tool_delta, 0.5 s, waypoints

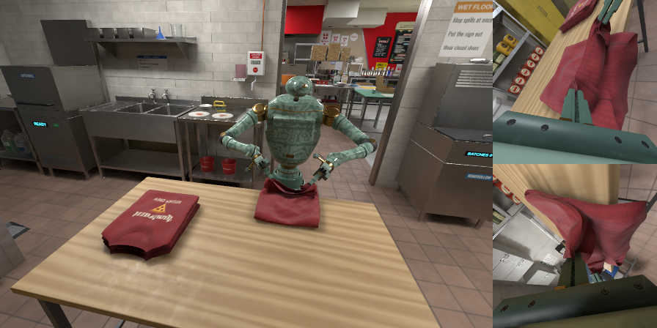R 141 578 1033, 47 39 -79, 32 76 56, 3. L 342 583 991, -72 41 -56, -6 77 64, 3. Base. Camera 1467, 1 43 90, 100 -2 0

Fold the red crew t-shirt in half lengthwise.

R516538504505498473497 L485538504505503527498 B500500500
